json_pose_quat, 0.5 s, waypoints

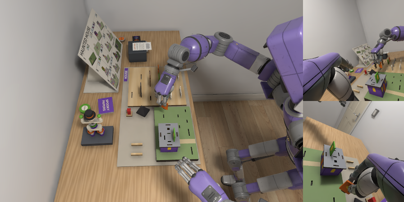R 595 -104 141, 4 7 -100, 52 85 8, 0, tips 15 39 124, 23 54 125, 6 54 125, -10 42 56. L 498 248 231, 12 -56 -82, -70 53 -47, 96, tips 15 12 123, 21 -106 124, 4 -106 125, -13 -107 122. Base. Camera 629 485 887, 2 -62 -78, -100 -4 0
{"right": {"position": [0.595, -0.104, 0.141], "rotation": [0.011, 0.271, 0.962, 0.041], "gripper": 0.000, "thumb": [0.015, 0.039, 0.124], "index": [0.023, 0.054, 0.125], "middle": [0.006, 0.054, 0.125], "ring": [-0.010, 0.042, 0.056]}, "left": {"position": [0.498, 0.248, 0.231], "rotation": [0.060, 0.382, -0.873, 0.297], "gripper": 0.096, "thumb": [0.015, 0.012, 0.123], "index": [0.021, -0.106, 0.124], "middle": [0.004, -0.106, 0.125], "ring": [-0.013, -0.107, 0.122]}, "base": [0.000, 0.000, 0.000]}

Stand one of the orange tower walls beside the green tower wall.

{"right": {"position": [0.586, -0.025, 0.154], "rotation": [0.002, 0.081, 0.996, 0.044], "thumb": [0.017, 0.052, 0.120], "index": [0.023, 0.047, 0.124], "middle": [0.006, 0.048, 0.122]}, "left": {"position": [0.498, 0.248, 0.230], "rotation": [0.061, 0.382, -0.873, 0.297]}}
